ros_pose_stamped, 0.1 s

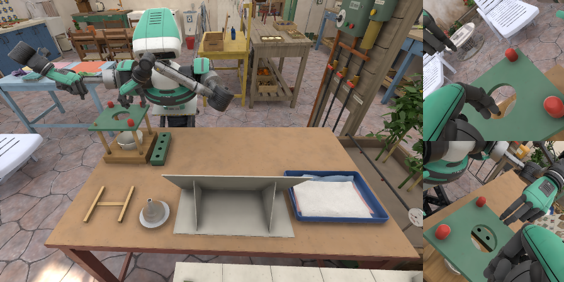R 399 -294 321, -3 2 -100, -18 98 3, 0, tips 21 44 80, 17 48 125, 6 44 75, -10 40 66, -22 38 59. L 386 -82 270, -2 -2 -100, 3 100 -2, 55, tips 15 -12 124, 23 -82 125, 7 -83 125, -10 -40 66, -21 -39 59. Base. Camera 1163 283 696, -77 -3 -63, -2 100 -3
right_pose: {position: {x: 0.3995, y: -0.2945, z: 0.3209}, orientation: {x: 0.088, y: -0.996, z: -0.013, w: 0.012}}
right_gripper: {position: 0.0000}
right_thumb: {thumb_x: 0.0214, thumb_y: 0.0442, thumb_z: 0.0804}
right_index: {index_x: 0.0174, index_y: 0.0477, index_z: 0.1245}
right_middle: {middle_x: 0.0058, middle_y: 0.0439, middle_z: 0.0747}
right_ring: {ring_x: -0.0101, ring_y: 0.0403, ring_z: 0.0660}
right_little: {little_x: -0.0224, little_y: 0.0384, little_z: 0.0595}
left_pose: {position: {x: 0.3856, y: -0.0822, z: 0.2700}, orientation: {x: -0.015, y: -1.000, z: 0.010, w: 0.012}}
left_gripper: {position: 0.0552}
left_thumb: {thumb_x: 0.0151, thumb_y: -0.0121, thumb_z: 0.1241}
left_index: {index_x: 0.0232, index_y: -0.0820, index_z: 0.1253}
left_middle: {middle_x: 0.0067, middle_y: -0.0827, middle_z: 0.1252}
left_ring: {ring_x: -0.0098, ring_y: -0.0404, ring_z: 0.0663}
left_little: {little_x: -0.0210, little_y: -0.0394, little_z: 0.0594}
base: {forward: 0.0000, left: 0.0000, turn_left: 0.000}

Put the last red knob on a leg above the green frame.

right_pose: {position: {x: 0.3813, y: -0.2882, z: 0.3165}, orientation: {x: 0.088, y: -0.995, z: -0.036, w: 0.020}}
right_thumb: {thumb_x: 0.0218, thumb_y: 0.0435, thumb_z: 0.0808}
right_index: {index_x: 0.0174, index_y: 0.0481, index_z: 0.1243}
right_middle: {middle_x: 0.0057, middle_y: 0.0436, middle_z: 0.0754}
right_ring: {ring_x: -0.0101, ring_y: 0.0401, ring_z: 0.0665}
right_little: {little_x: -0.0224, little_y: 0.0384, little_z: 0.0594}
left_pose: {position: {x: 0.3986, y: -0.0487, z: 0.2726}, orientation: {x: 0.002, y: -1.000, z: 0.011, w: 0.008}}
left_gripper: {position: 0.0466}
left_thumb: {thumb_x: 0.0150, thumb_y: -0.0221, thumb_z: 0.1231}
left_index: {index_x: 0.0232, index_y: -0.0770, index_z: 0.1253}
left_middle: {middle_x: 0.0067, middle_y: -0.0777, middle_z: 0.1242}
left_ring: {ring_x: -0.0098, ring_y: -0.0404, ring_z: 0.0653}
left_little: {little_x: -0.0210, little_y: -0.0394, little_z: 0.0584}
base: {forward: -0.0002, left: 0.0000, turn_left: 0.000}
